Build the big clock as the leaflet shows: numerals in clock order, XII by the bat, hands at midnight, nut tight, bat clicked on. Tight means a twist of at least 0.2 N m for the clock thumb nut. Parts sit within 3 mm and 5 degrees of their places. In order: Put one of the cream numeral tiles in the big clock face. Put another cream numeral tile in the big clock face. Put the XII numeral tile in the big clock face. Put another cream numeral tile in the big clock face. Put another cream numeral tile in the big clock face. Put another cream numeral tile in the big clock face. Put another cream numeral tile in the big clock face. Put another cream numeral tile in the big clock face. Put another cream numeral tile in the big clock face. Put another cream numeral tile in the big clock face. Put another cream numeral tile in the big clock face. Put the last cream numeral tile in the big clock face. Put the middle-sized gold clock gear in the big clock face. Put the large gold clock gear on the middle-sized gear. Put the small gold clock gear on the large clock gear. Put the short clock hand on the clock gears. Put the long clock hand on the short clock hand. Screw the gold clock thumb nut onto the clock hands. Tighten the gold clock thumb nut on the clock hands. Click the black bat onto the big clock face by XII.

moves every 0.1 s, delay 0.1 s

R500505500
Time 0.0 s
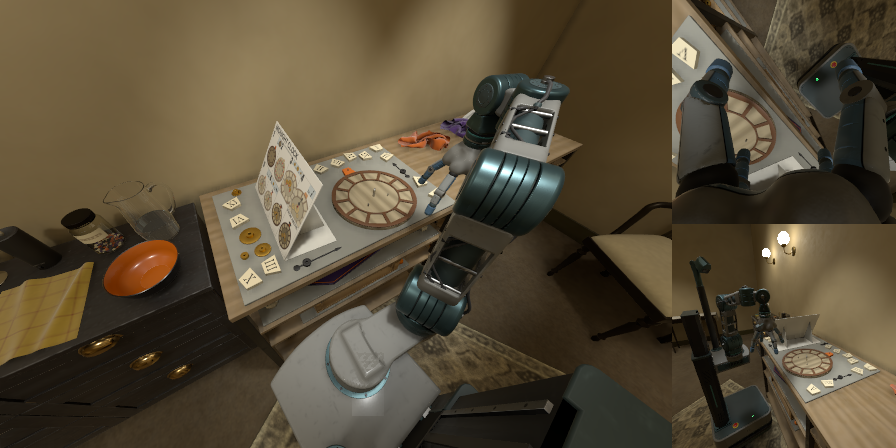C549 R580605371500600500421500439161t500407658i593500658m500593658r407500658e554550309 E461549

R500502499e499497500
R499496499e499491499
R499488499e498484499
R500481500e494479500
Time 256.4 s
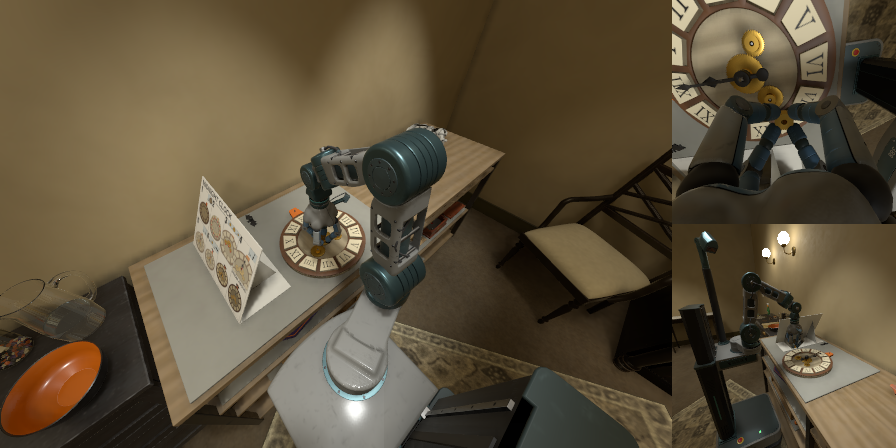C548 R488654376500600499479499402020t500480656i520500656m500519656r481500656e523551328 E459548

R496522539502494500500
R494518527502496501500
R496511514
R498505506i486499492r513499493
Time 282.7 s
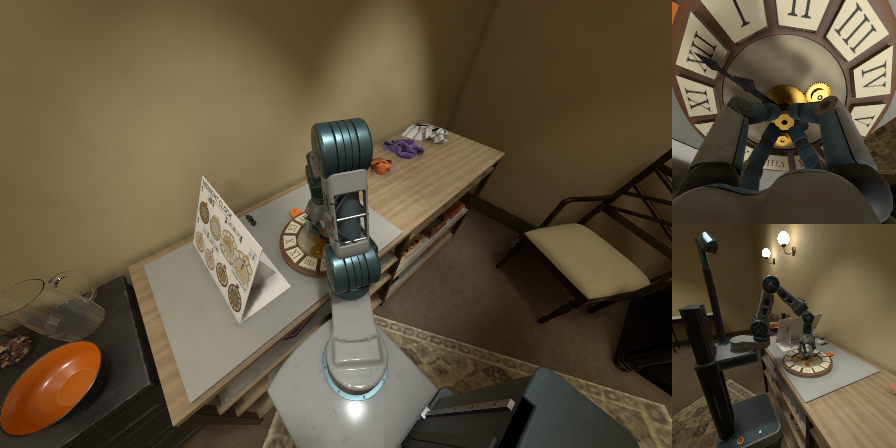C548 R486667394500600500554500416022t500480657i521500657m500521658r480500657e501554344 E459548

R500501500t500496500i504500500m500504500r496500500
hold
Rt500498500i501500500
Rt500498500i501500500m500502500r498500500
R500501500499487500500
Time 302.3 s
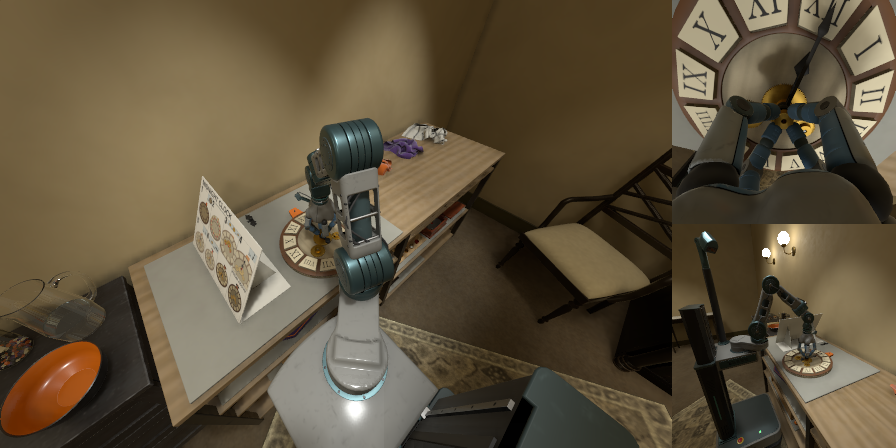C548 R486667394500600499596500527019t500480656i520500657m500518657r482500657e505555345 E459548

R498501501500537500500
R499501501500546501500e499499497
R499501501500547501500
R499501502501547500500
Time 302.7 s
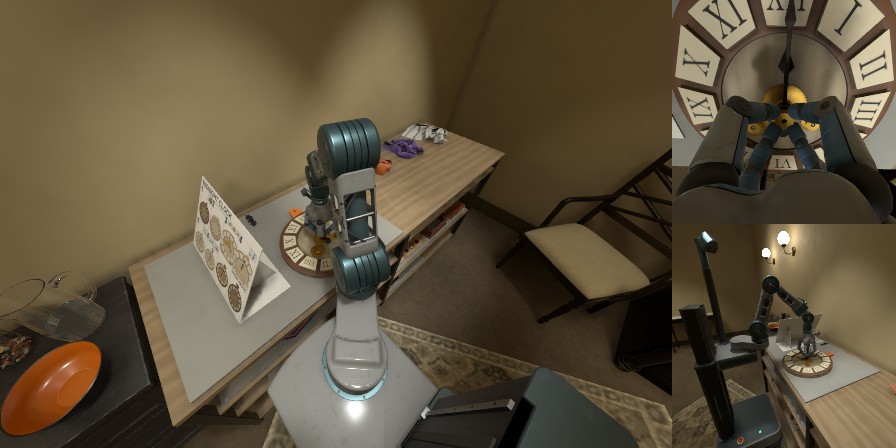C548 R486667394500600499599500485019t500480656i520500657m500518657r482500657e504554345 E459548

R499501501500544499500
R499501502500528500500t500515492i474500485m499474484r524500485
R500501502500511500500
R500501502501503500500
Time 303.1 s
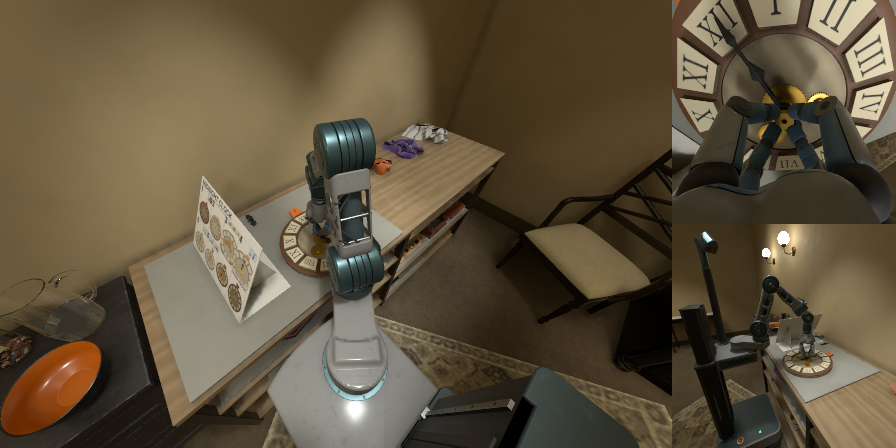C548 R486667394500600500577500437019t500481656i520500657m500518657r482500656e502554345 E459548

hold
hold
R500501502500520500500t500516492i472500484m499471482r527500484
R500501502500536500500i472500483
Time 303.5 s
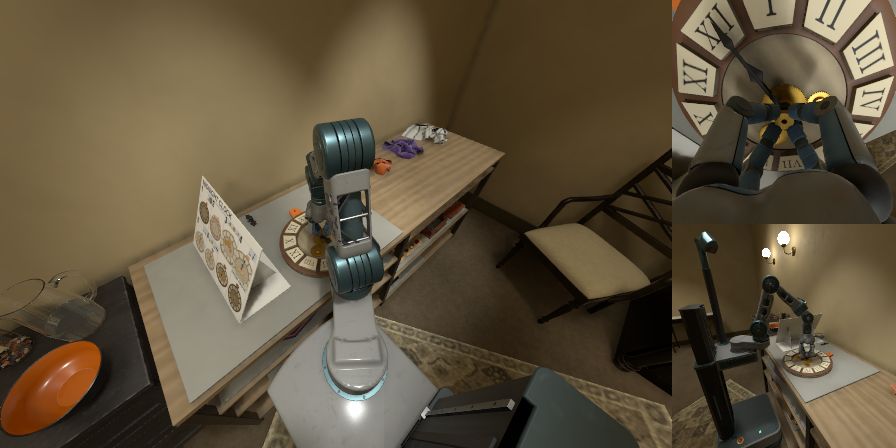C548 R486667394500600500575500433019t500481656i520500657m500519657r482500656e502554344 E459548

R500501502500529500500
R500501501501512500500
R500501501501503500500
hold
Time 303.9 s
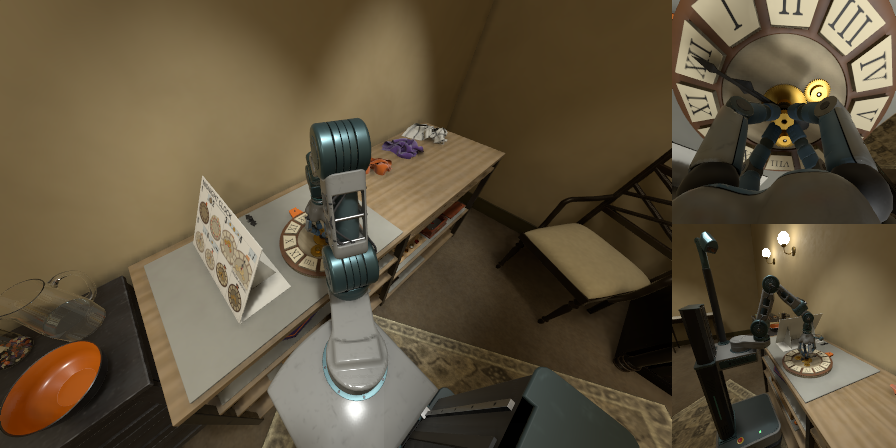C548 R486667394500600500548500412019t500481656i520500657m500518657r482500657e500554344 E459548

hold
Rt500508496i485500493m500484492r515500493
R500501500500497500500t500499500i501500500m500499500r501500500
R500501500500478500500t500498500i502500500m500502500r498500500e508499499
R500502500500456500500t500496500i504500500m500504500r496500500
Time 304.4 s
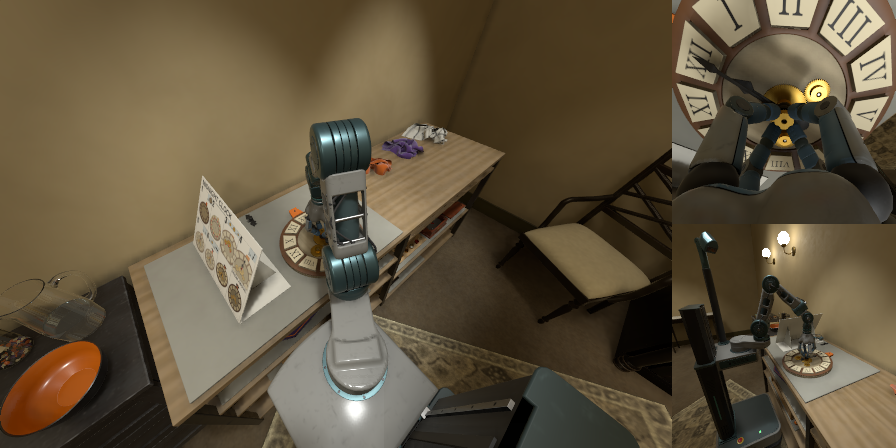C548 R486667394500600500550500413021t500480656i521500657m500519657r481500657e500554344 E459548

R500502500500444500500r497500499
R500501500500446500500t500502501i501500500m500499500r500500501
R500501499500465500500t500502501m500499500r499500500
Rt500503501i501500500m500499500
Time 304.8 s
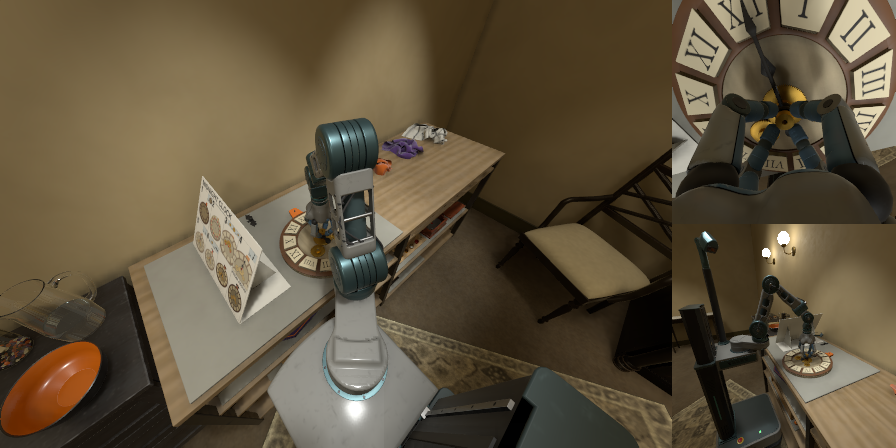C548 R486668394500600500594500465027t500477657i524500657m500523658r478500657e504554345 E459548

R500501500500498500500t500504500
R499501500t500505500r499500500
Rt500503498i494500498m500493497r506500498
Rt500510494i482500492m500481491r518500492
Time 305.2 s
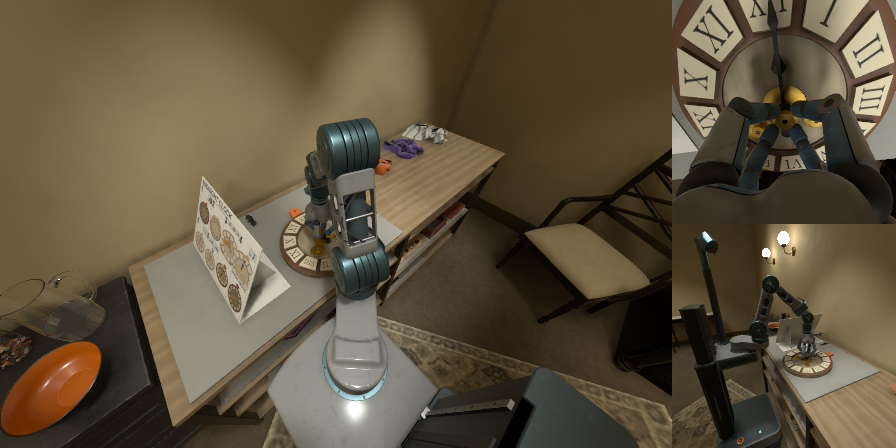C548 R486667394500600500597500477023t500481658i525500657m500522658r477500657e504554345 E459548

Rt500516490i473500485m500471483r527500485
R500501500500503500500t500517490i474500485m500470482r525500485
R500501500500518500500i475500486
R500500500500535500500
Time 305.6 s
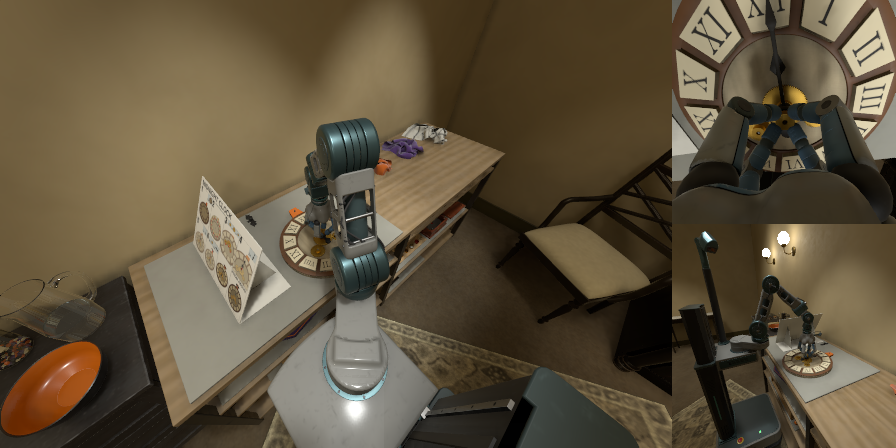C548 R486668394500600500596500473019t500482656i520500656m500520657r482500656e504554345 E459548

R500500500500544500500
R501501500500544500500i474500485m500471483r523500486
R501501500500528501500
R501501500500512500500
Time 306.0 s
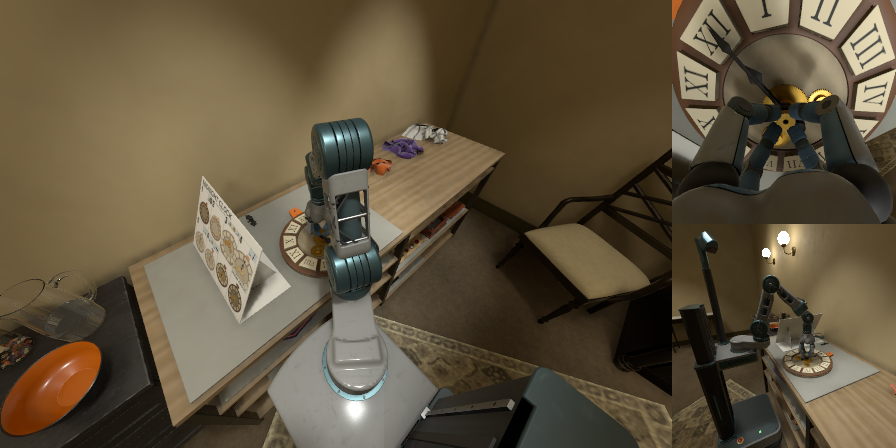C548 R486668394500600500570500429019t500482656i521500656m500520657r483500655e501554344 E459548

hold
hold
Rt500512494i479500488m500477487r517500490
Rt500504498i493500496m500492496r506500497
Rt500499500i501500500m500501500r499500500
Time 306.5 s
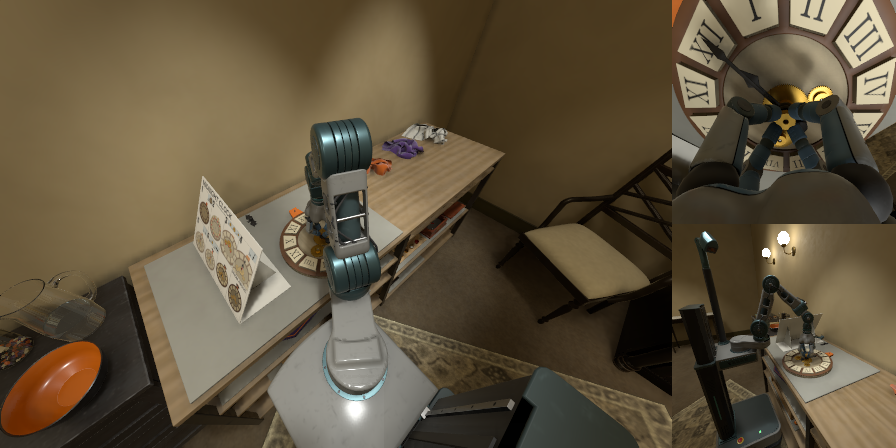C548 R486668394500600500563500422019t500482655i521500656m500520657r483500655e501554344 E459548

Rt500497500i503500500m500503500r497500500
Rm500503500r497500500
R501501500
R501500500t500497502i501500501m500499500r497500502
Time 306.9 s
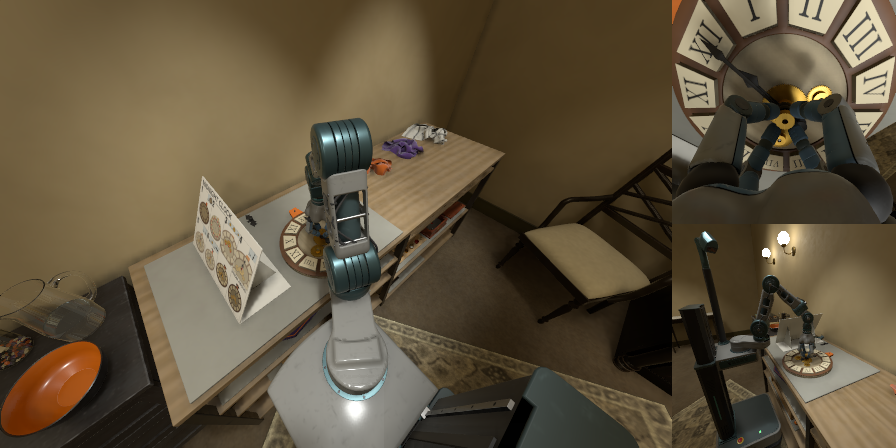C548 R486668394500600500563500422025t500479656i524500656m500523657r480500656e501554344 E459548

R500495500t500501500i496500499m500494498r502500500e506498493
R499489500500498500500t500503499i494500498m500493497r505500498
R494486502500491500500t500499501i499500501m500502501r498500501
R487487504500482500500
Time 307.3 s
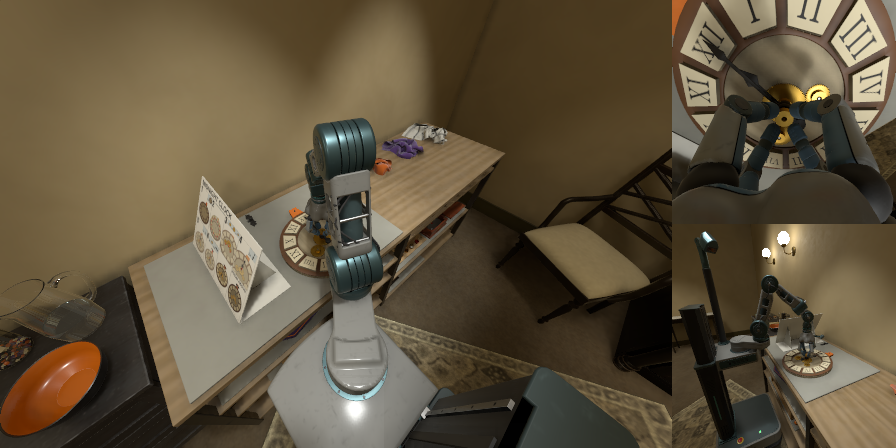C548 R486665394500600500563500422022t500479656i522500656m500519656r480500656e502553342 E459548

R479489508500472500500t500497501m500505502
R474492509500465500500
R471494510500461500500
R470494510500459500500
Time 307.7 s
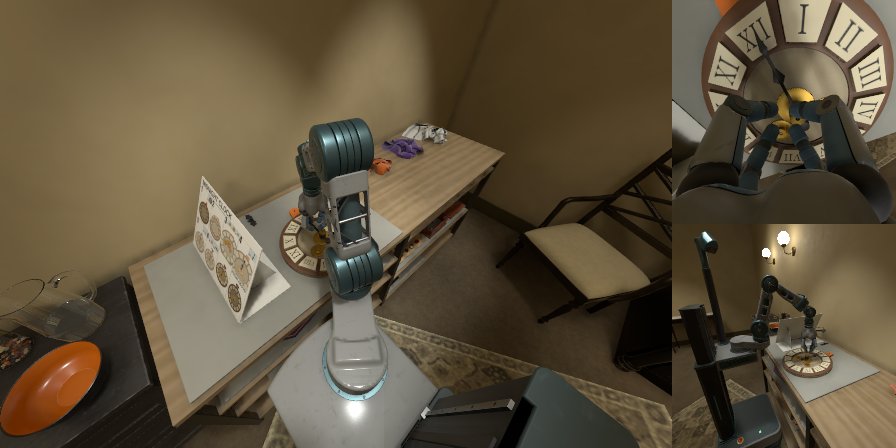C548 R478660397500600500587500450028t500476657i523500658m500523658r477500657e500553342 E459548

R470493511500459500500
R470493511500459500500
R470493511500459500500
R471493510500459500500
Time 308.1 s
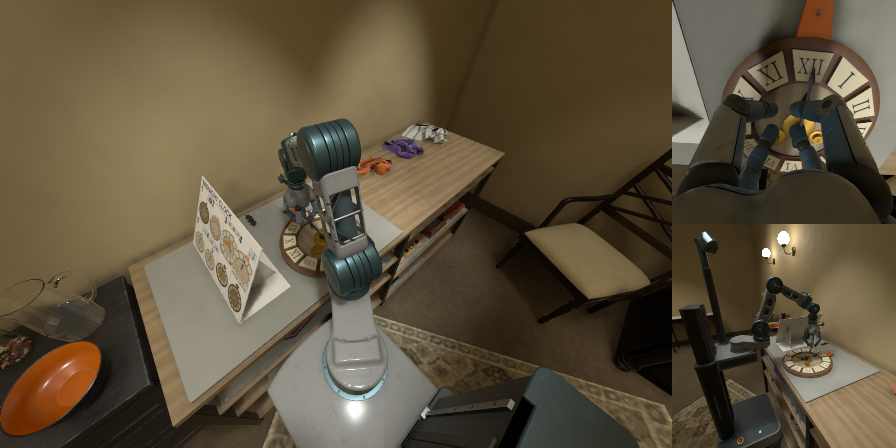C548 R466656401500600500600500508029t500476657i524500658m500524658r477500657e495556346 E459548

R471493510500458500500
R470493510500458501500
R470494511500459501500e488509510
R471494511500459500500e487511511
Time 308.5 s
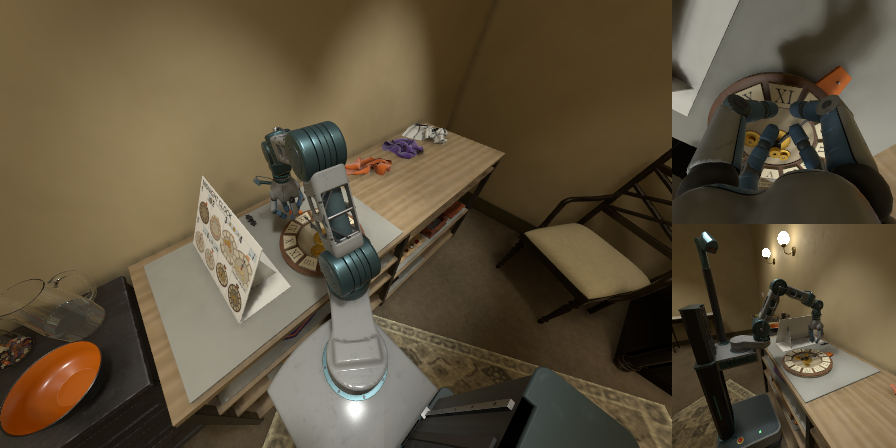C548 R453653406500600500578500563029t500476657i524500658m500524658r477500657e489559351 E459548

R471493511500459500500
R470493510500459500500
R470493510501459500500
R471493511501459501500
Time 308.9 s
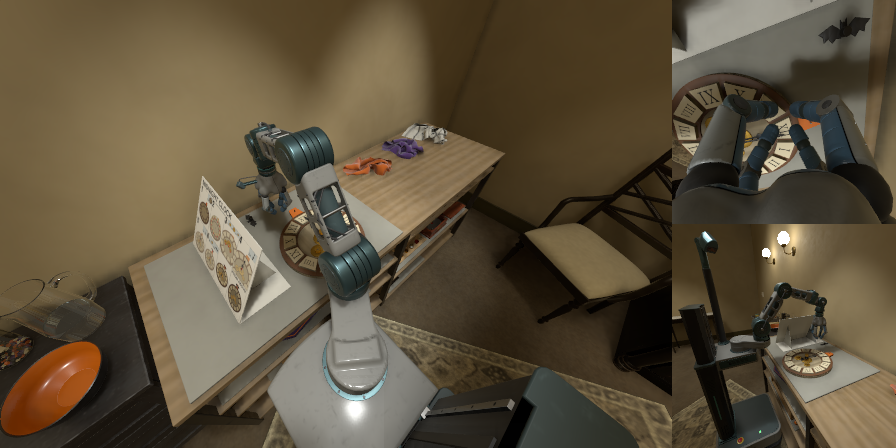C548 R441649410500600499529501596029t500476657i524500658m500524658r477500657e482564355 E459548

R471494511500459501500
R471496511500459500500
R470503510500459500500
R471512510501459500500
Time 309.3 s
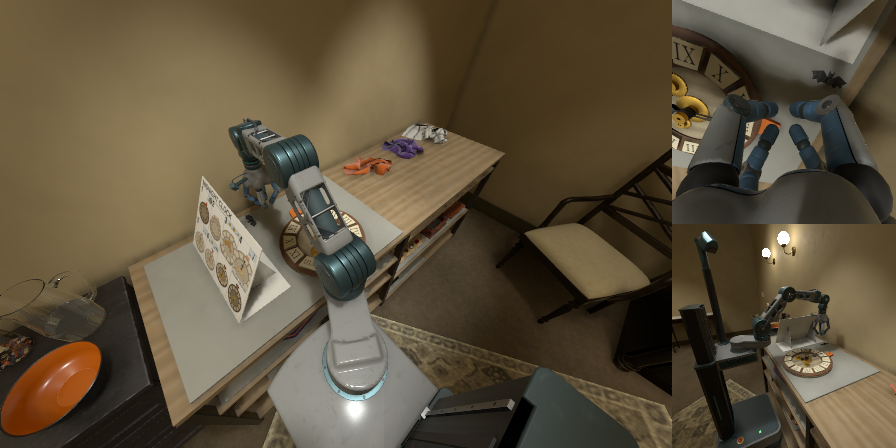C548 R429646415500600499470501595029t500476657i524500658m500524658r477500657e473571360 E459548

R472522510501461500500
R473527510501463500500
R473530510501463500500
R474530509501464501500
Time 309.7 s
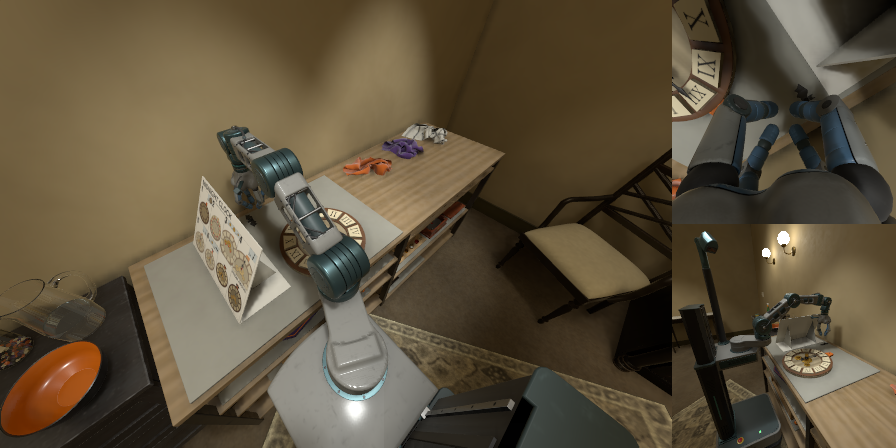C548 R417654419500600500423501564029t500476657i524500658m500524658r477500657e463582365 E459548

R476527508501467501500
R480523507502472501500
R485521505501480500500
R491518504500488500500
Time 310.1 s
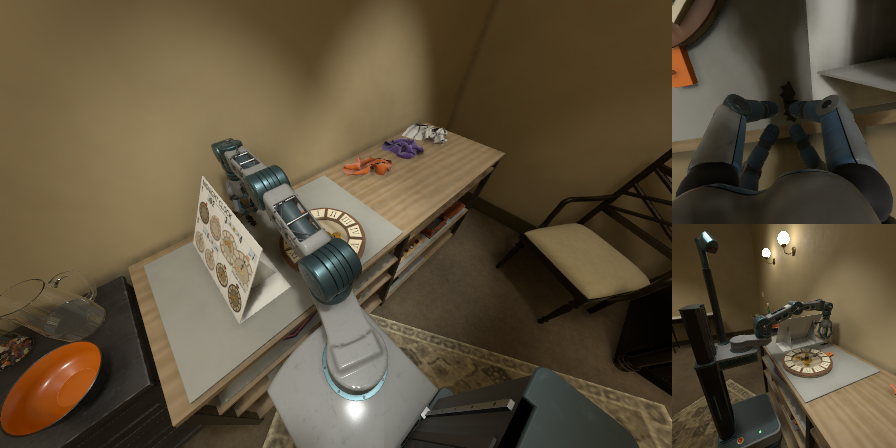C548 R407664423500600500402500521029t500476657i524500658m500524658r477500657e454595368 E459548

R496511502500494500500
R499504501500498500500
hold
hold
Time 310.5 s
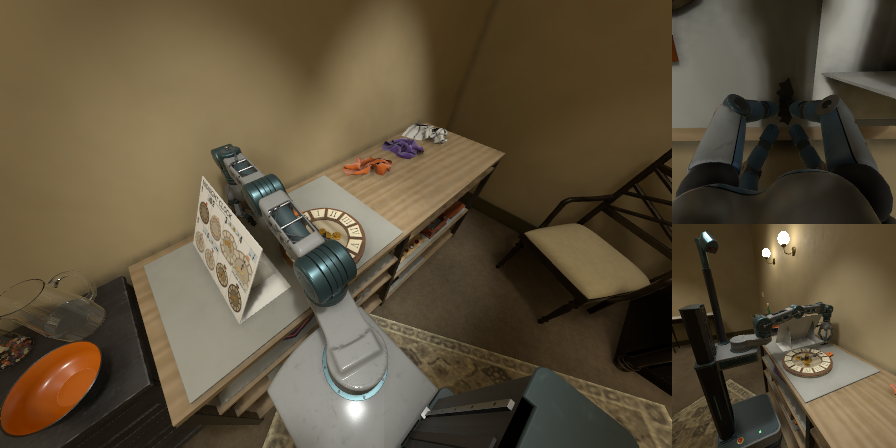C548 R405669424500600500400500509029t500476657i524500658m500524658r477500657e451602368 E459548

hold
R501513499
R500525498500499500500e503506501
R500526499
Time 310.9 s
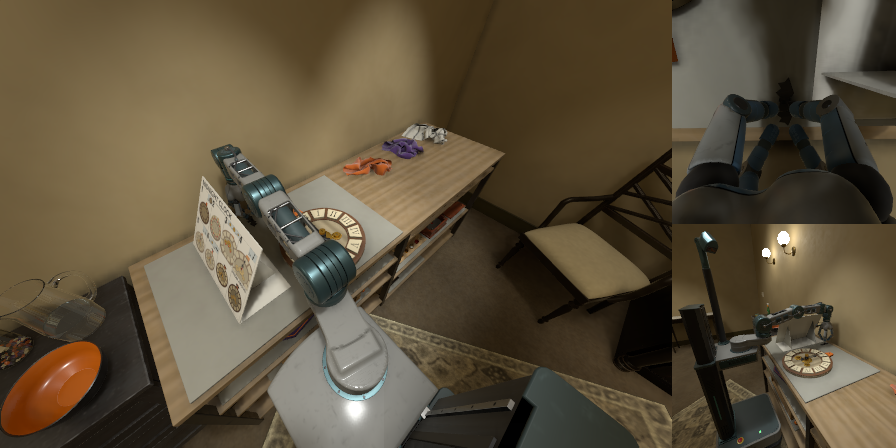C548 R405671424500600500400500510029t500476657i524500658m500524658r477500657e451602369 E459548

R501518500t500505500i494500500m500495500r505500500
R500509500
R500504500t500505500i494500500m500495500r505500500
Rt500505500i496500500m500495500r505500500
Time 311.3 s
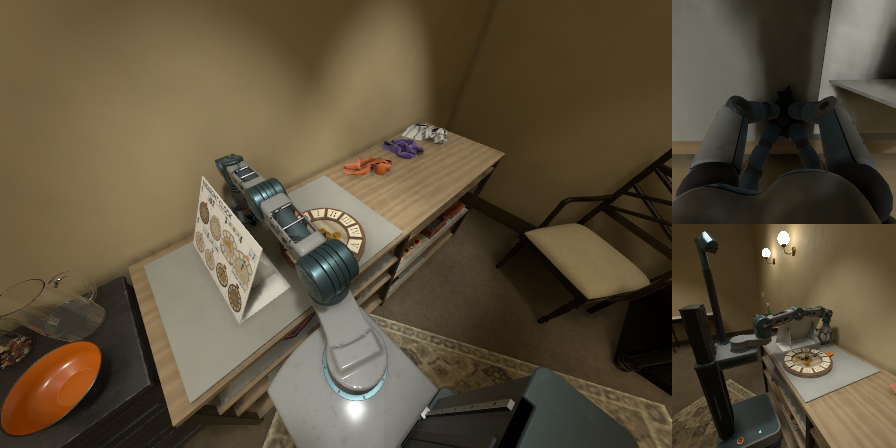C548 R405678423500600500400500509022t500480657i520500658m500521658r480500658e451605369 E459548

Rt500503498i494500497m500494497r506500497
Rt500508496i486500493m500487493r513500493
Rt500510495i483500491m500484491r516500491
Rt500507497i487500494m500489495r512500494
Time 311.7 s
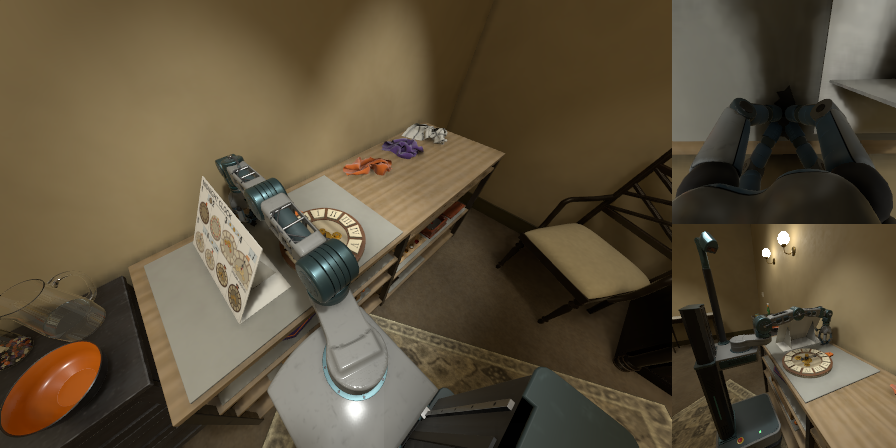C548 R405678423500600500400500509012t500484656i515500657m500515656r485500656e451605369 E459548

R500500500t500507497i487500494m500489495r512500494
R500495500t500507496i487500493m500489494r513500493
R502489500500501500500m500488493
R509487502500508500500t500508496i486500492r514500493
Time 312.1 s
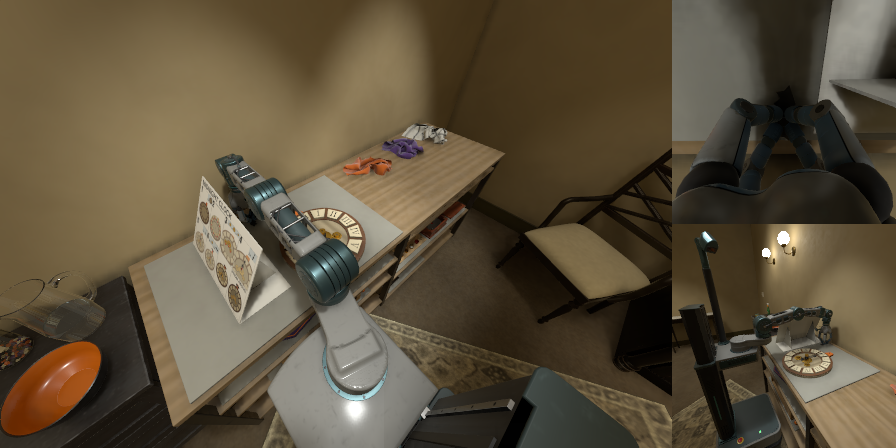C548 R405678423500600500400500509011t500485656i514500657m500514656r485500656e451605369 E459548

R517488504500516500500
R528491506500526500500t500509496i485500491m500486493r515500492
R536494508500534500500t500510495i483500490m500484491r517500490
R541496509500538500500i482500490r518500490e530476504
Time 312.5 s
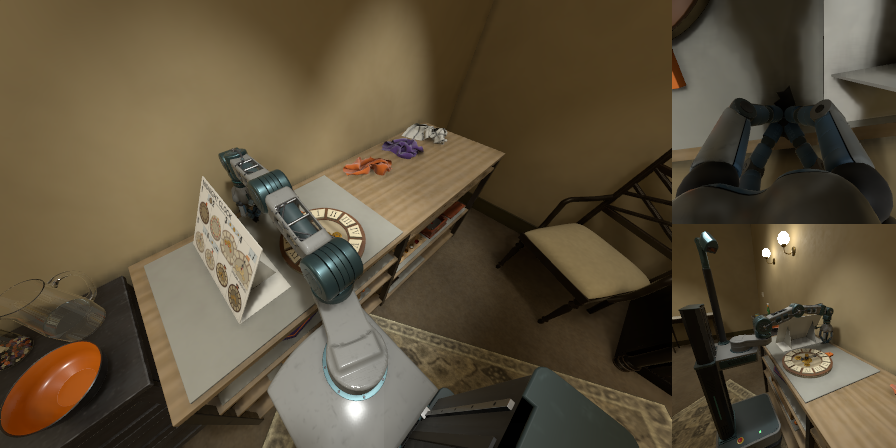C548 R412672425500600500405500530011t500485656i514500656m500514656r485500656e457597369 E459548

R542496509500539500500e530479504
R542496508499539500500
R542496508499539500500
R542497509500539500500
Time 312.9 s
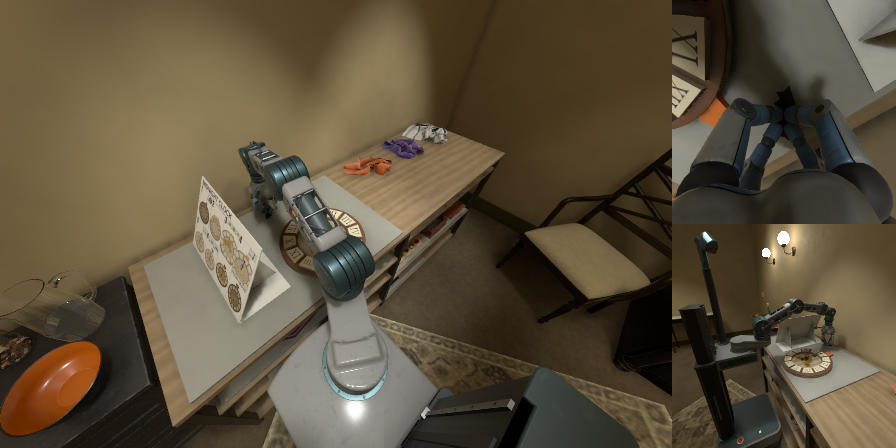C548 R429670428500600500435500576010t500485656i514500656m500514656r485500656e469588371 E459548

R542496510500539500500
R538497508500535500500
R532498506499530500500
R523502505499522500500
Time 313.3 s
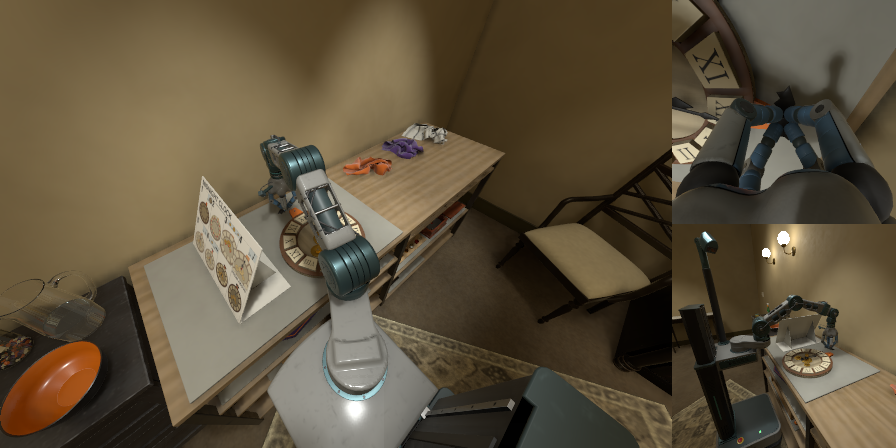C548 R446668432500600500484500599010t500485656i514500656m500514656r485500656e479582372 E459548

R516506504500514500500
R507506502500507500500
R502503500
Ri482499489r518499490
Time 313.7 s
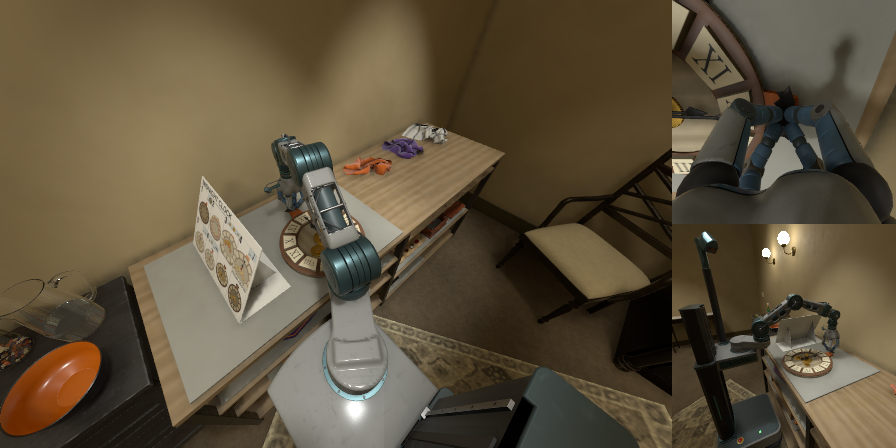C548 R453670433500600500508500600010t500485656i514500656m500514656r485500656e483580373 E459548

hold
hold
R499502499
R499503499500501500500
R499506499
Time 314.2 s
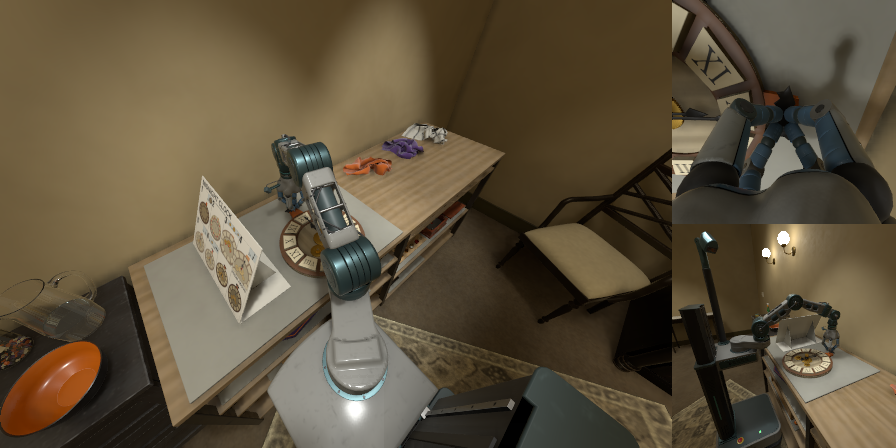C548 R453670433500600500508500600010t500485656i514500656m500514656r485500656e483580373 E459548

R500508500
R500510500i482499489m499484491r518499490
R500510500i482499489m499484491r518499490
R500509500i482499489m499484491r518499490
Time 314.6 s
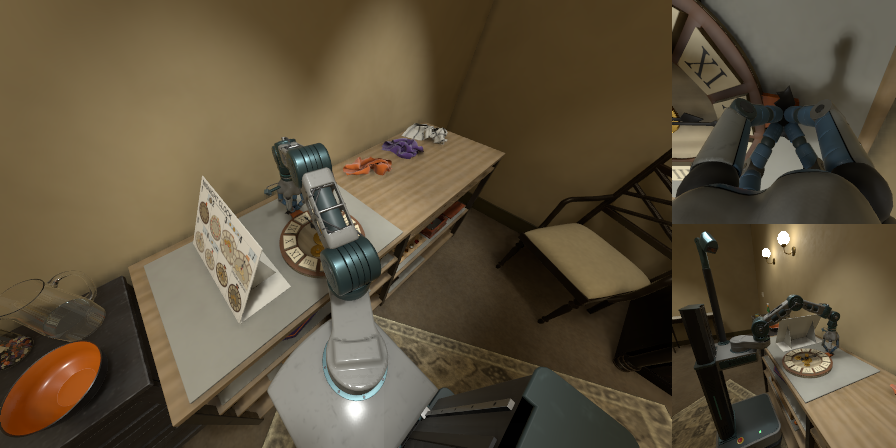C548 R453673433500600500509500600010t500485656i514500656m500514656r485500656e482581373 E459548

R500507500i482499489m499484491r518499490
R500506499i482499489m499484491r518499490
R500507499i482499490m499484491r518499490
R500511499i482498490m499484491r518498490
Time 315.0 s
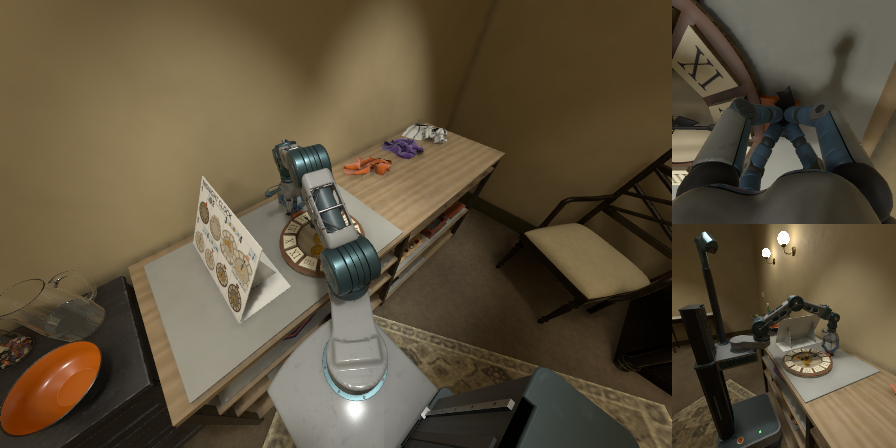C548 R453675433500600500509500600010t500485656i514500656m500514656r485500656e482582374 E459548

R500514499i482498489m499484491r518498490
hold
hold
R500508499
R500503499
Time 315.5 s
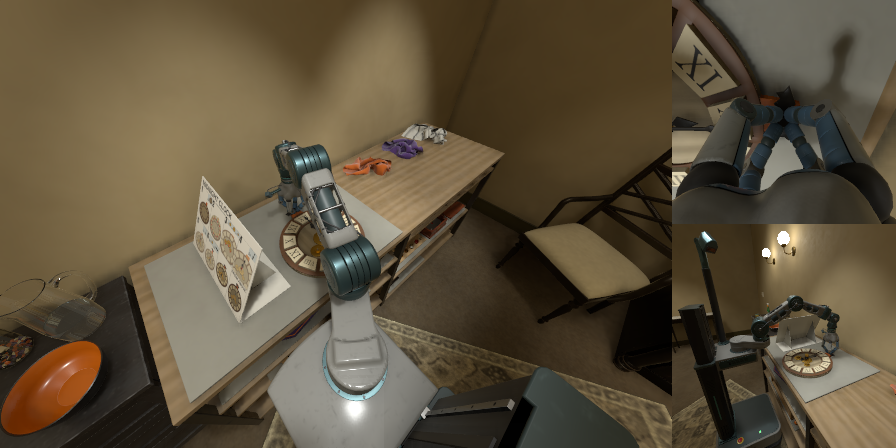C548 R453675434500600501509499600010t500485656i514500656m500514656r485500656e482583374 E459548

R500500499
R500498499
R500498499t500510495i482500490m500483490
hold
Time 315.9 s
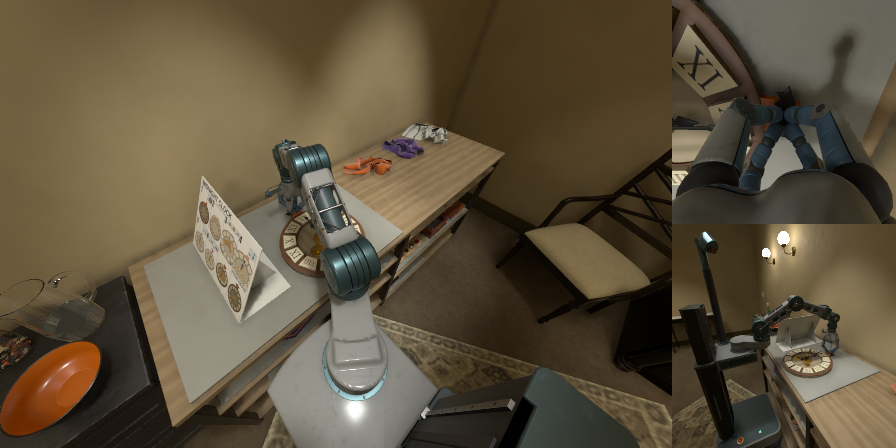C548 R453675433500600500509500600010t500485656i514500656m500514656r485500656e482582373 E459548

hold
R500500499t500514492i477500486m500478486r523500486
R500501499t500511495i482500490m500483490r518500490
Rt500504498i494500497m500494497r506500497
Rt500499500i501500500m500501500r499500500
Rt500497500i503500500m500503500r497500500
Rt500495500i504500500m500504500r496500500
hold
Rt500498500m500502500
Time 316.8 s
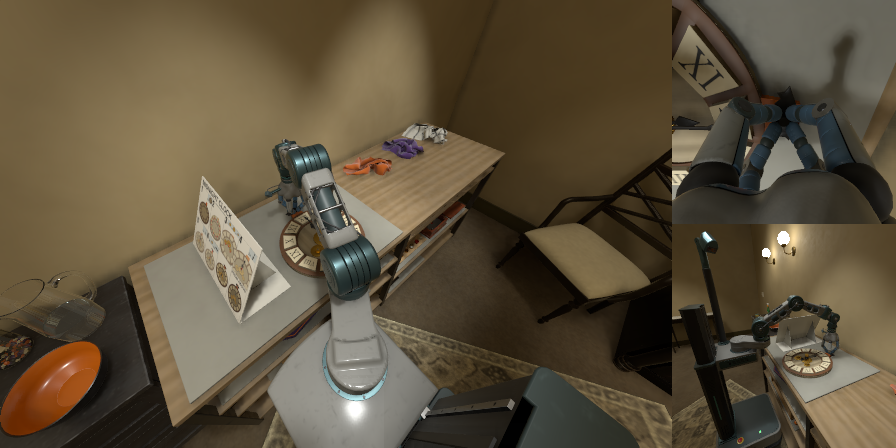C548 R453675433500600500509500600017t500482656i517500656m500517656r482500656e482582374 E459548

Rt500499500i503500500m500503500r498500500
R500500500t500498501i504500501m500503501r497500501
R500494500m500503501r497500501
R502487501t500498501m500503501
R509481503i502500500r498500500
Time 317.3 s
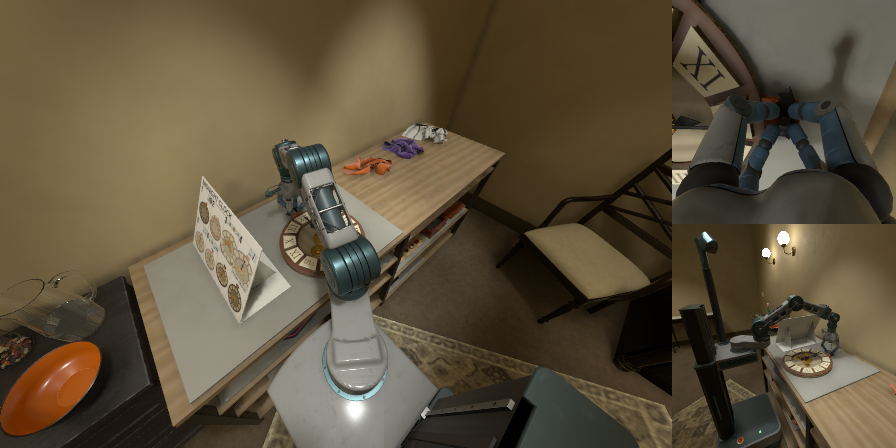C548 R453674433500600500509500600024t500478657i522500657m500521657r478500657e482582373 E459548

R520479506t500493500i507500500m500507500r493500500
R534479510t500482500i518500500m500518500r482500500
R544479512t500480500i520500500m500520500r480500500e529491500
R549478514e531492500
